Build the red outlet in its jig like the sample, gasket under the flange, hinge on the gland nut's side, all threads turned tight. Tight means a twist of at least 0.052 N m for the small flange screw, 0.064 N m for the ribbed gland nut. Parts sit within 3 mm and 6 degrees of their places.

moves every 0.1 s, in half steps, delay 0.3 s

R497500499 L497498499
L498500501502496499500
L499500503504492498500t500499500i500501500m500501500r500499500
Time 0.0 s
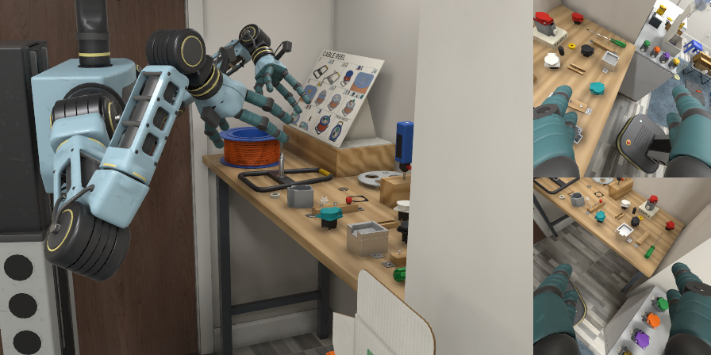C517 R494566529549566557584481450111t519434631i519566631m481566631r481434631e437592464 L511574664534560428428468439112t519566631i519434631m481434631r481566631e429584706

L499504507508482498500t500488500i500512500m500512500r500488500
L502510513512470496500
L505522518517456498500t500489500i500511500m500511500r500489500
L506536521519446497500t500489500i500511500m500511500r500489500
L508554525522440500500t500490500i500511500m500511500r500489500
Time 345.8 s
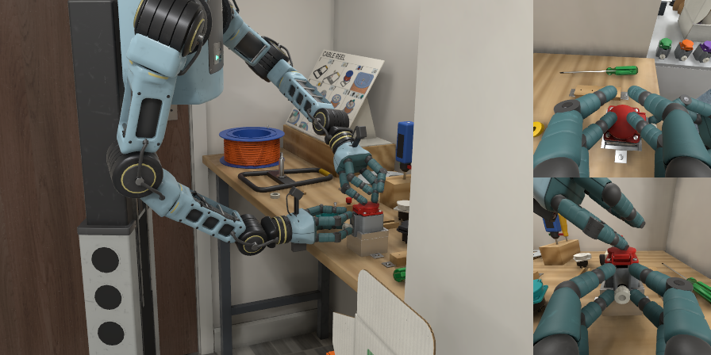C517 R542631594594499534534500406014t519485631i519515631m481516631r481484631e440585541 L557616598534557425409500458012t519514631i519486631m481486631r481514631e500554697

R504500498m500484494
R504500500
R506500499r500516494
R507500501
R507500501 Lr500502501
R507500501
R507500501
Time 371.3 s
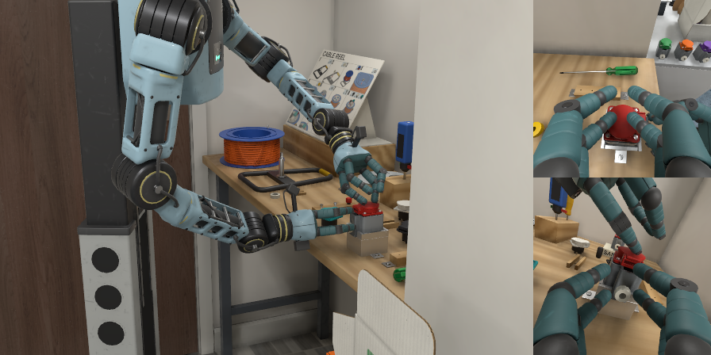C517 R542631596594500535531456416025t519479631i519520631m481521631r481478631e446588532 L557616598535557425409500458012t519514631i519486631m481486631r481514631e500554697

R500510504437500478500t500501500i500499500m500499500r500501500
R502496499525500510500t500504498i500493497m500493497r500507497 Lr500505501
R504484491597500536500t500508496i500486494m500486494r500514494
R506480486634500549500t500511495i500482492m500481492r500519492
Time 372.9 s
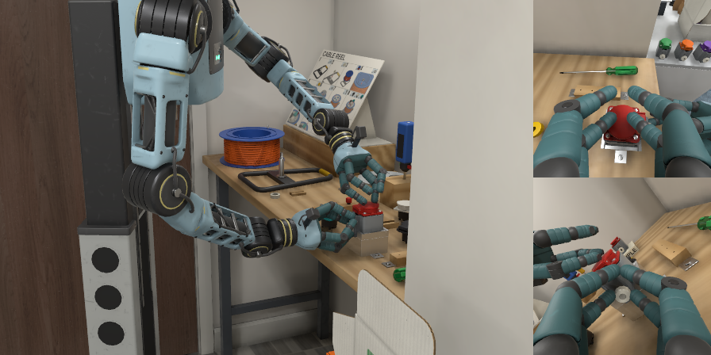C517 R545632591594500535522578441000t519492628i519505627m481517631r481484630e453589523 L557616598535557425409500458012t519514631i519486631m481486631r481514631e500554697

R494484505404500466500m500504500r500495500
R494480510367500451500r500497501
R491482513354500446500t500499500r500499500e464498527 Lm500501501
R491486518349500444500e465496533
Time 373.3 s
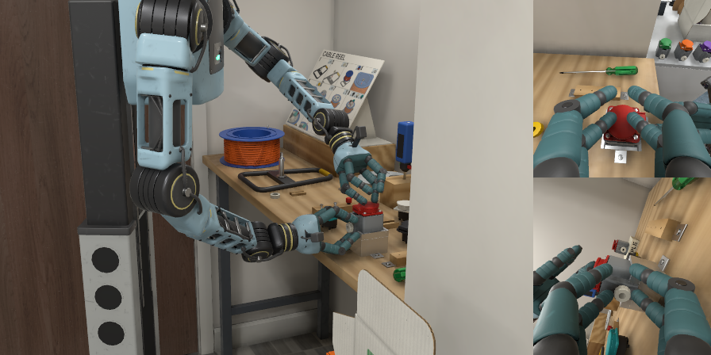C517 R545633590594500535512594467021t519481631i519518630m481520631r481480631e456589521 L557616598534557425409500458012t519514631i519486631m481486631r481514631e500554697

R492492520349500444500e468496539 Lr500505502
R491496522348500443500e469496545
R491502522349500444500e472496548 Lr500504501
R490506521349500444500
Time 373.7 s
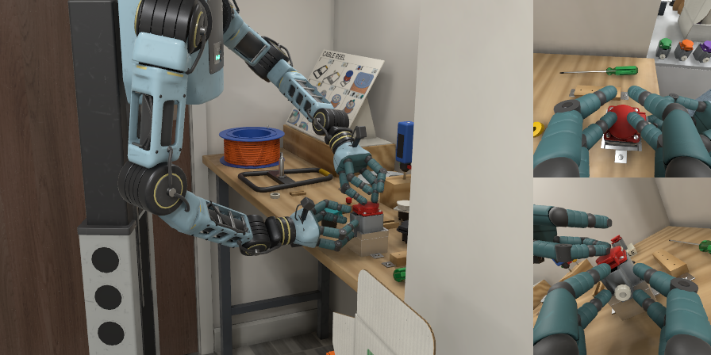C517 R544631592594500535532539414025t519479631i519520631m481521631r481478631e451589524 L557616598535557425409500458012t519514631i519486631m481486631r481514631e500554697

R494512519349500444500 Lm500500499
R493516517349500444500t500505500i500495500m500496500r500505500
R496520515349500444500
R496522511355500448500i500495500m500496500
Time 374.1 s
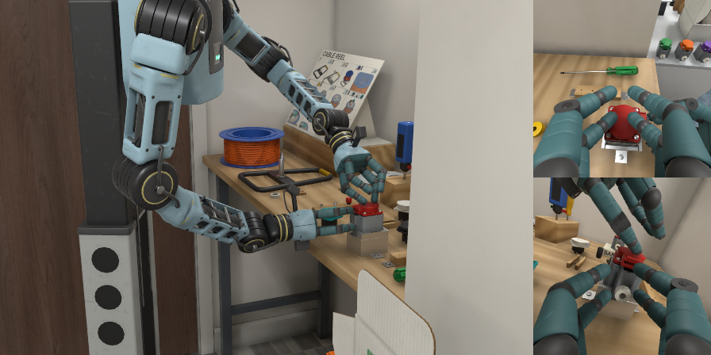C517 R542631596594500535531456416025t519479631i519520631m481522631r481479631e446588531 L557616598535557425409500458012t519514631i519486631m481487631r481515631e500554697

R499518507392500460500t500503500i500497500m500496500r500502500
R501510502436500476500t500501500m500499500
Rt500504499i500493498m500493498r500508498
Rt500508497i500487495m500487495r500515495 Lm500500501
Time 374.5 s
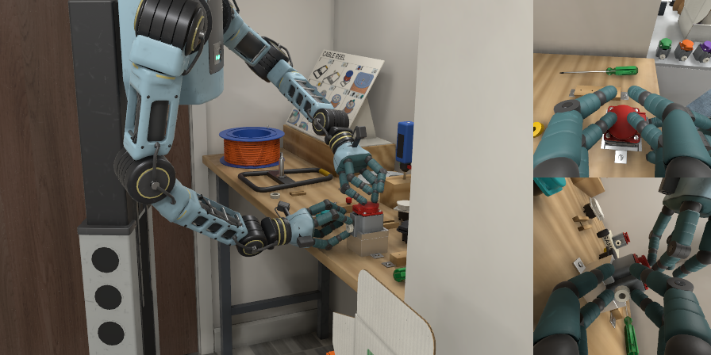C517 R542634598594500535509404475015t519484631i519516631m481518631r481482631e445587539 L557616598535557425409500458012t519514631i519486631m481486631r481514631e500554697

Rt500510496i500484493m500483493r500518493
Rt500506497i500489495m500485494r500516493
R502498499506500504500t500494502i500509503m500498500r500502500 Lr500503502
R501492497545500518500t500494503i500510504m500497501
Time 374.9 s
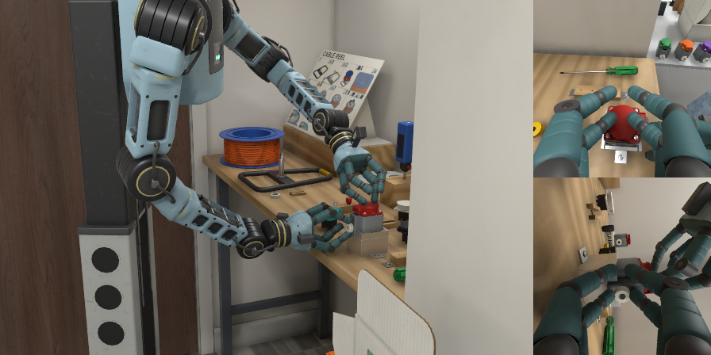C517 R542635598594500535502400493002t519490629i519508629m481516631r481484631e445587541 L557616598535557425409500458012t519514631i519486631m481486631r481514631e500554697

R502484495589500534500r500503501
R504480489626500546500m500496500r500504500
R506480486643500553500m500495499r500505499
R509482482651500554500m500495499r500506499
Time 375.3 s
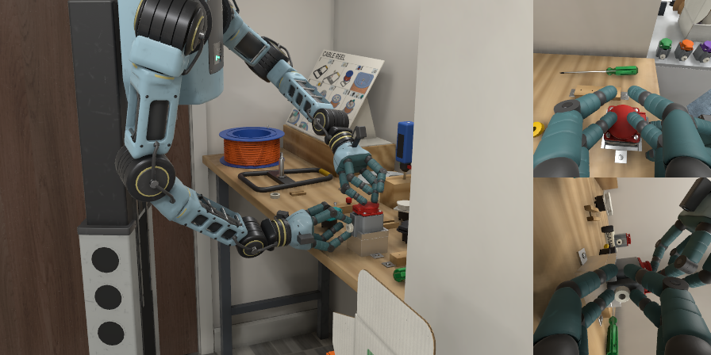C517 R542634598594500535506401484008t519487630i519511630m481517631r481483631e445587541 L557616598535557425409500458012t519514631i519486631m481486631r481514631e500554697

R510486479653500555500m500494499
R511490477653500555500r500506498 Lr500504501
R510496475653500555500m500493498r500507498
R510502475653500555500
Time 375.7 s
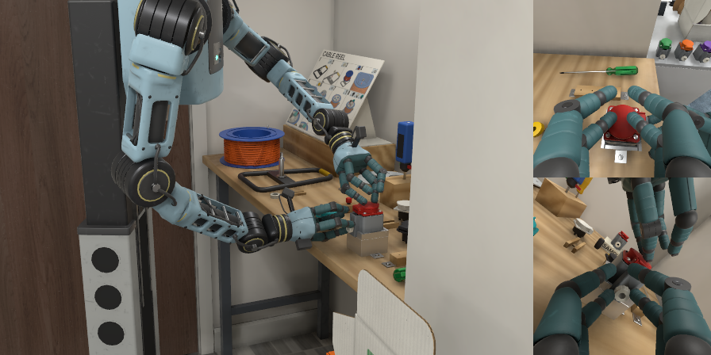C517 R542631597594501535526434430012t519486631i519514631m481517632r481483632e445588535 L557616598535557425409500458012t519514631i519486631m481486631r481514631e500554697

R510508475653500555500m500492497r500508497 Lm500499500
R509512478651500556500
R508516480652500557500t500494500i500506500m500497497r500502497
R508520485652500557500t500493500i500507500m500499497r500500497 Lm500499500
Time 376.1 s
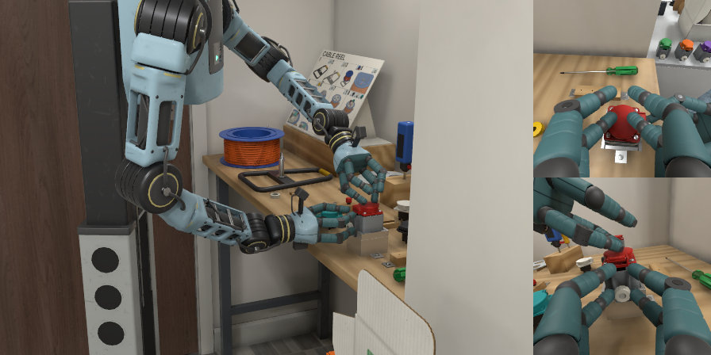C517 R544630593594500535534524409012t519486631i519514631m481517632r481484632e449589527 L557616598535557425409500458012t519514631i519486631m481486631r481514631e500554697

R505522488638500551500m500499497r500499498
R502510495564500524500m500500498
R497496499476500492500r500499499
R494484505403500464500m500500499r500499500
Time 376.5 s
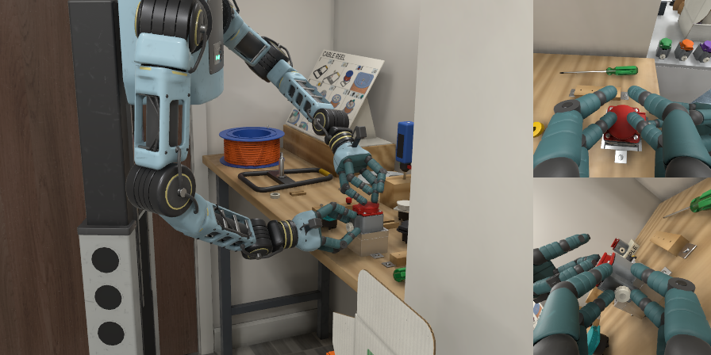C517 R545632590594500535519584449020t519482631i519518631m481518631r481483631e455589521 L557616598535557425409500458012t519514631i519486631m481486631r481514631e500554697

R492482511367500451500m500501500r500498500
R492482515354500446500r500497501
R491486518349500444500m500502501
R490490521349500444500r500498501 Lr500504502
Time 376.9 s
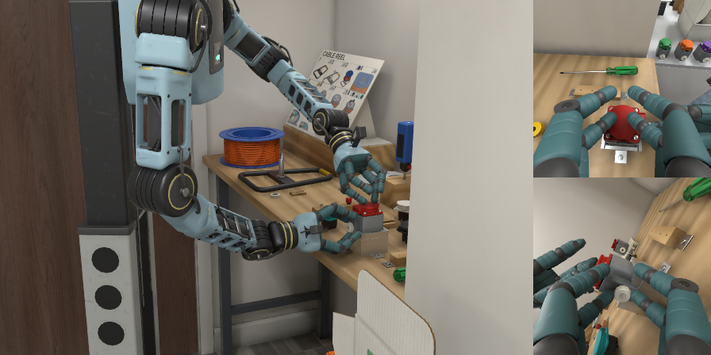C517 R545632590594500535518586452026t519479631i519521631m481519629r481482630e456589521 L557616598535557425409500458012t519514631i519486631m481486631r481514631e500554697

R491496522348500443500m500502501
R491502522349500444500m500501501
R493508521349500444500
R494512519349500444500
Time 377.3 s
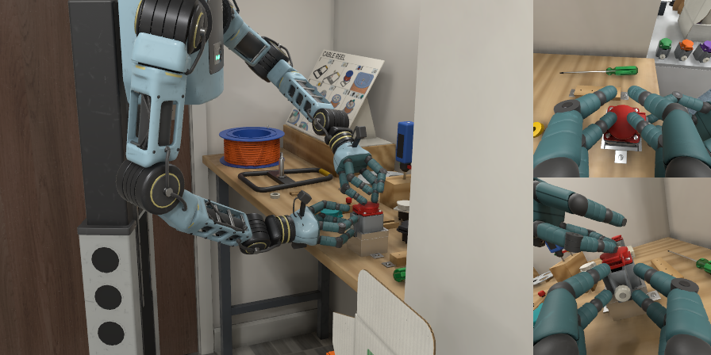C517 R543630593594500535534518408026t519479631i519521631m481520630r481479630e449589526 L557616598535557425409500458012t519514631i519486631m481486631r481514631e500554697

R493516517347500445500t500505500i500495500m500496500r500504500
R496520513349500444500 Lm500500501
R498520510360500450500t500505500i500495500m500495500r500504500
R500510504432500476500t500503500i500496500m500496500r500504500
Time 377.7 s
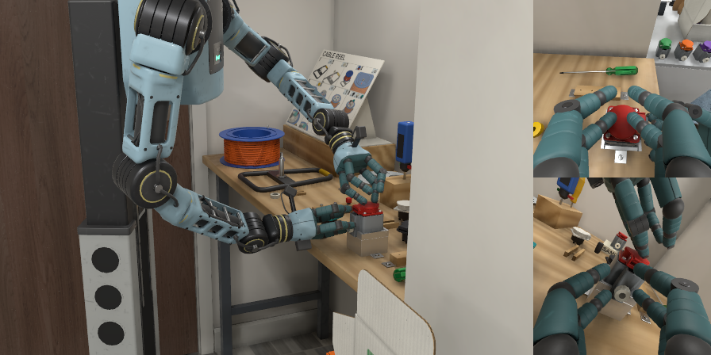C517 R542631597594500535527438427026t519479631i519521631m481521631r481479631e446588533 L557616598535557425409500458012t519514631i519486631m481486631r481514631e500554697

R502498499512500505500t500502499i500497499m500497499r500503499
R504486494581500531500t500506497i500491496m500490496r500510496
R506482490615500541500t500510495i500485493m500484493r500517493
R506484486626500546500t500510496i500485493m500483493r500518493
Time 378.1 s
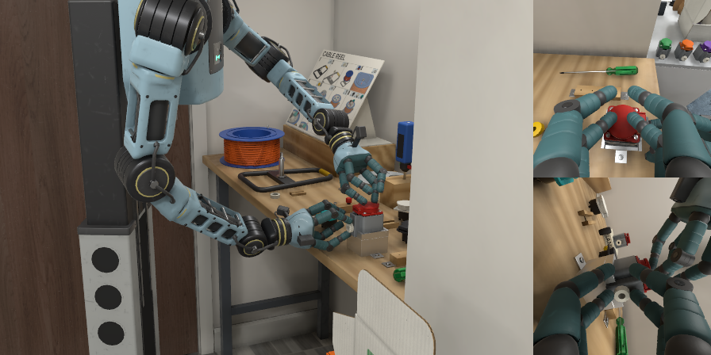C517 R542634598594500535508403478015t519484631i519516631m481517631r481482631e444587540 L557616598535557425409500458012t519514631i519486631m481486631r481514631e500554697

R507486483631500546500t500507497i500488495m500482492r500519492
R508490480632500548500t500502500i500497499m500486495r500514495
R509494478632500548500t500498501i500502501m500491497r500509497
R509498478632500548500t500496502i500505502m500494498r500506498 Lm500499500
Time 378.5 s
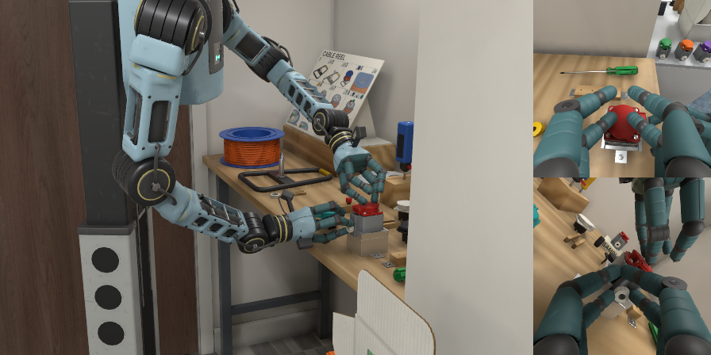C517 R543631597594500535526433431000t519492627i519505626m481516630r481483630e445587536 L557616598535557425409500458012t519514631i519486631m481486631r481514631e500554697

R507500479618500543500t500491503i500511504m500500499r500501500
R502500490555500519500t500489503i500514504m500504501r500496501
R496500502479500493500t500491502i500512503m500504501
R492500511417500468500m500504500r500496500
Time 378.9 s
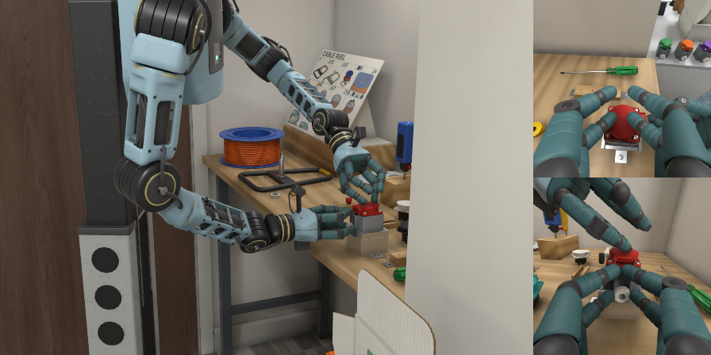C517 R544630594594500535535500406001t519490629i519507628m481517631r481483630e448588529 L557616598535557425409500458012t519514631i519486631m481486631r481514631e500554697

R490502516384500458500m500502500r500498500
R489506519374500454500e483494538
R491510518371500453500e486494539
R494514514368500452500e490494539
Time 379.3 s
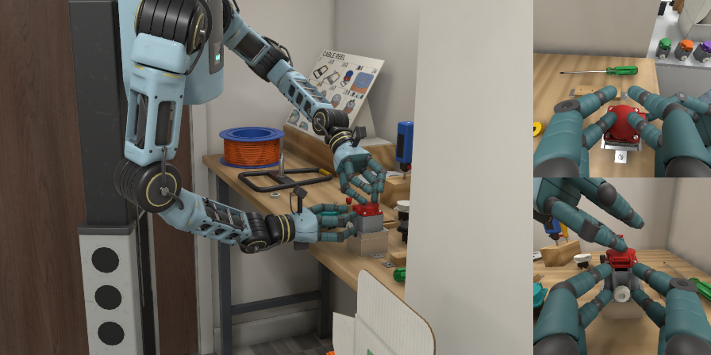C517 R543630594594500535535494406023t519480631i519520631m481521631r481479631e448589528 L557616598535557425409500458012t519514631i519486631m481486631r481514631e500554697

R496516513368500452500t500506500i500495500m500495500r500505500
R498518510368500452500
R500518509382500457500i500495500m500495500 Lr500505502
R502508504447500480500i500499500m500499500r500501500
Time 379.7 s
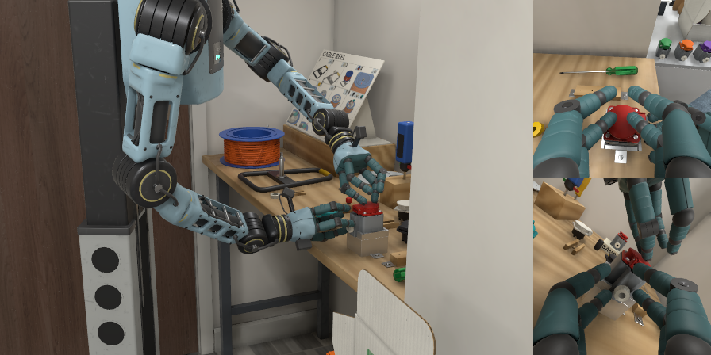C517 R542632597594500535524429434024t519480631i519520631m481521631r481479631e445588534 L557616598535557425409500458012t519514631i519486631m481486631r481514631e500554697

R504496498522500509500t500503498i500495498m500495498r500505498
R505486493585500531500t500506497i500491496m500490496r500510496
R506482490616500542500t500499500i500499500m500496500r500504500
R506484486626500546500t500498501
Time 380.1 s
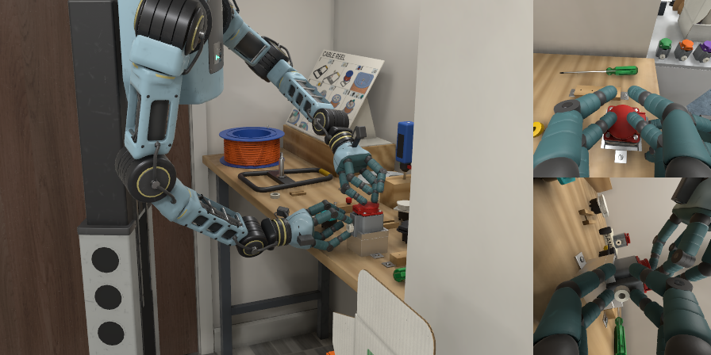C517 R542634598594500535507402479014t519485631i519516631m481518631r481482631e445587540 L557616598535557425409500458012t519514631i519486631m481486631r481514631e500554697

R507486483630500549500r500505501
R509488482632500548500m500496500
R510492479633500547500t500493501i500508501m500502500r500499500 Lm500500499
R511496477633500547500t500493500i500507500m500503499r500498499
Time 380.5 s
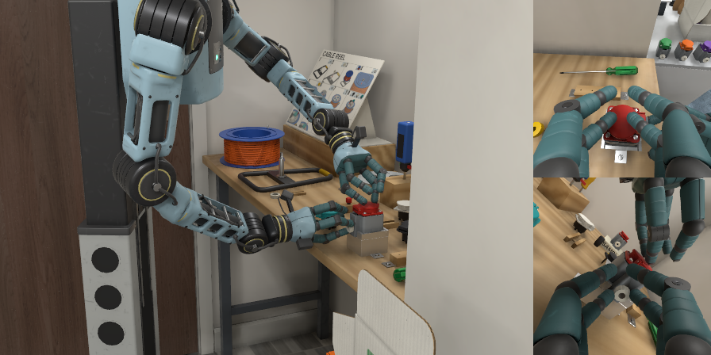C517 R542631597594500535526433431010t519486631i519513630m481517632r481483631e445587535 L557616598535557425409500458012t519514631i519486631m481486631r481514631e500554697

R510500479620500542500i500506500m500503499r500497499
R504500489555500519500m500503499r500497499 Lr500506501
R494500501479500493500 Lm500500501
R490500512416500471500m500501500
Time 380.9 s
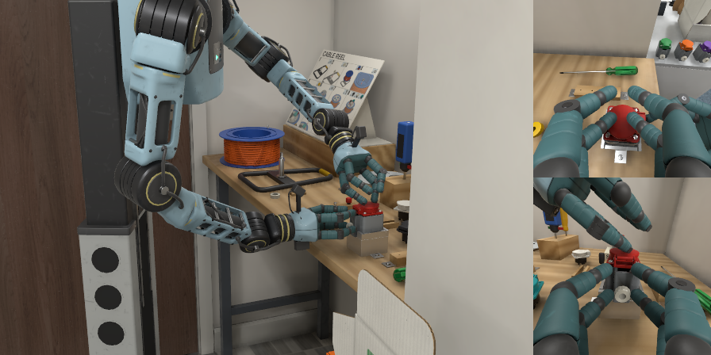C517 R544630594594500535535500406022t519480631i519519631m481519632r481481632e448588529 L557616598535557425409500458012t519514631i519486631m481486630r481514631e500554697

R488502517384500458500
R491506518374500454500 Lr500505502
R491510518370500451500 L497510499
R492514515368500452500
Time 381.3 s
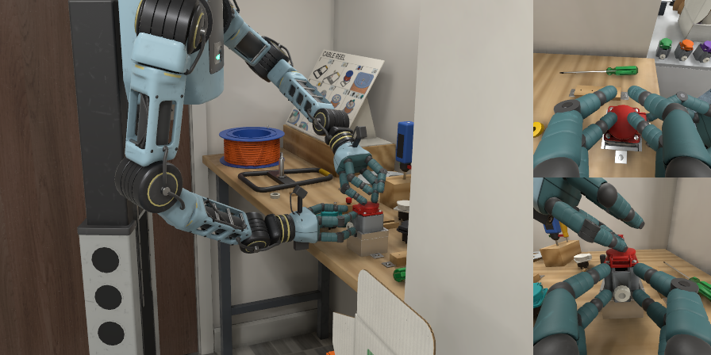C517 R543630594594500535535494406025t519479631i519521631m481521631r481479631e448588528 L557616598535557425409500458012t519514631i519486631m481486631r481515631e500553697

R494516514368500452500t500504500i500495500m500495500r500505500
R496518511368500452500
R500520509376500455500t500504500i500495500m500495500r500505500
R502514504410500467500t500500501i500499500m500499500r500501500 Lm500498501
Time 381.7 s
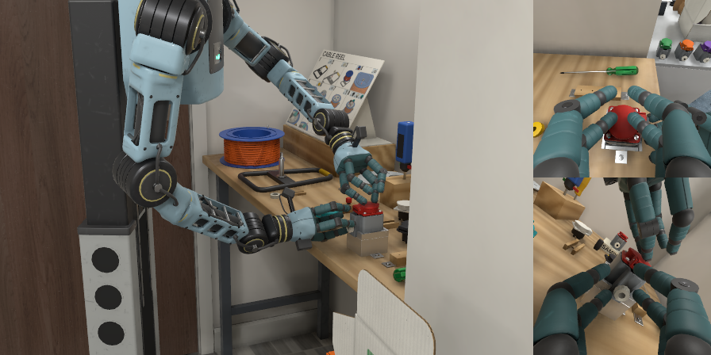C517 R542632597594500535524429434025t519479631i519521631m481521631r481479631e445588534 L557616598535557425409500458012t519514631i519486631m481487631r481515631e500554697

R503508501445500481500t500504498i500493497m500492497r500508497 Lr500504503
Rt500510496i500484493m500482493r500517493
Rt500515493i500478489m500476488r500524488
R502500499r500524489
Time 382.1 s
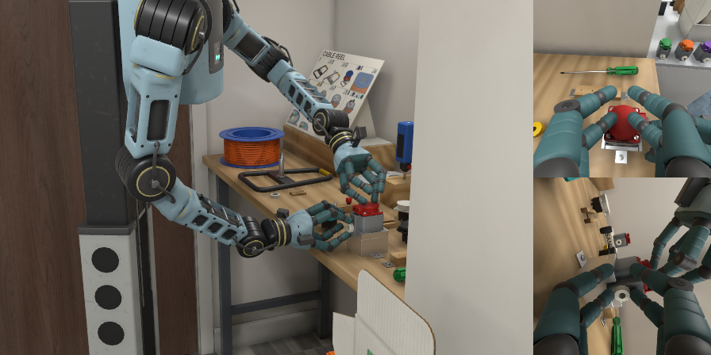C517 R542634598594500535504401487017t519483631i519516631m481518631r481482631e445587540 L557616598535557425409500458012t519514631i519486631m481487631r481515631e500554697

Rt500505498i500491496m500478490r500522490 Lr500505502
R502498499508500503500t500499501i500500501m500487495r500514495
R501494497539500514500t500492503i500510504m500497499r500504499
R502488495577500528500i500511504m500498499r500503499
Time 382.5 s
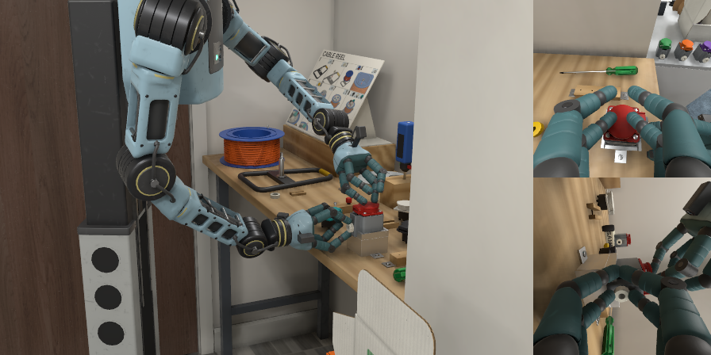C517 R542635598594500535502400494000t519492627i519503625m481515630r481484630e445586541 L557616598535557425409500458012t519514631i519486631m481486631r481514631e500554697

R504482491608500540500t500496501i500506502m500494498r500506498
R505482488624500545500t500505498i500494498m500487495r500514495
R506482486629500547500t500512495i500483492m500478490r500522490
R507486483631500546500t500514494i500480489m500474487r500527487
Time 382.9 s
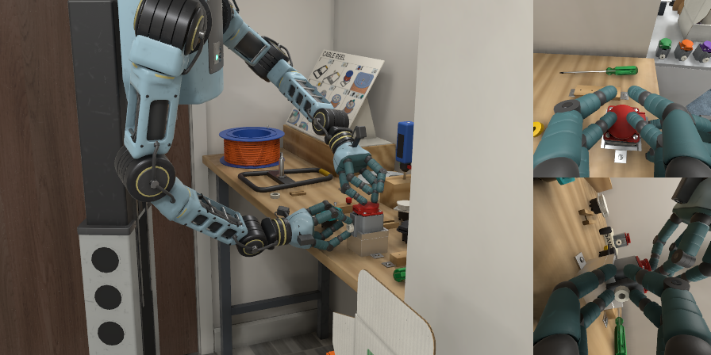C517 R542634598594500535510404472009t519485630i519511629m481517631r481483631e445587540 L557616598534557425409500458012t519514631i519486631m481486631r481514631e500553697

R508488480632500548500t500508496i500487492r500525487 Lr500506501
R507492479632500548500t500503498i500494496m500479490r500521490
R509496478632500548500t500499500i500500499m500485494r500515494
R507500479618500543500t500492503i500511504m500496499r500504499
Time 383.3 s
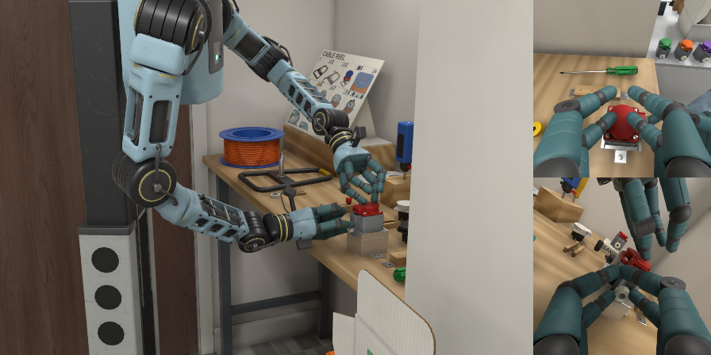C517 R543631596594500535530448420000t519492627i519503626m481515630r481484630e445588534 L557616598535557425409500458012t519514631i519486631m481486631r481514631e500553697

R502500490555500519500t500487504i500518505m500504500r500496500
R496500502479500490500i500517505m500506501r500495501
R492500511417500468500r500495501
R490502516384500458500
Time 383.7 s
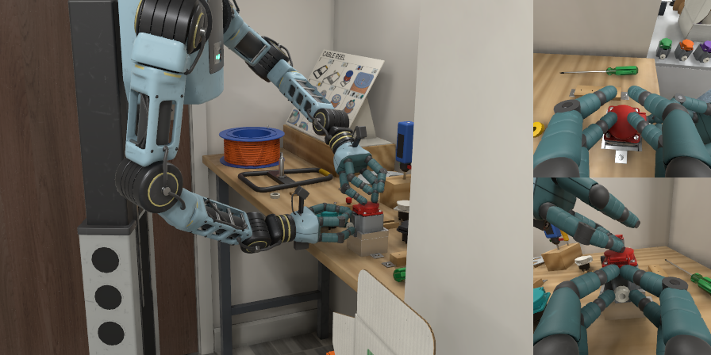C517 R544630594594500535535509407000t519490628i519505626m481516631r481483630e449588527 L557616598535557425409500458012t519514631i519486631m481486631r481514631e500554697

R489506519374502454500m500501500r500499500
R491510518370500451500t500501500i500500501 Lm500498501
R492514515368500452500i500499500
R496516513368500452500t500505500i500495500m500495500r500505500 Lr500504502
